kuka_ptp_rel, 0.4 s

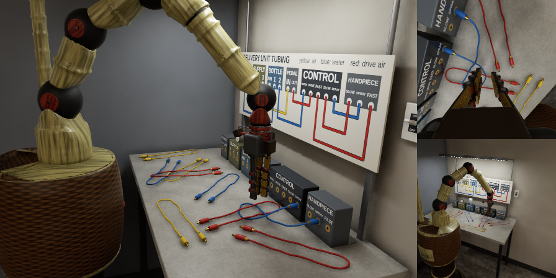R joints 27 25 26 88 0 40 36, 572 -271 115, 1 -1 -100, -88 -47 0, 24. Torso joints 257. Base. Camera 128 -1084 516, 32 91 -26, 94 -33 2

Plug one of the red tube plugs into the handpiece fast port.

PTP_REL {A1 1.59, A2 -3.97, A3 2.05, A4 4.81, A5 0.52, A6 -2.85, A7 31.61}
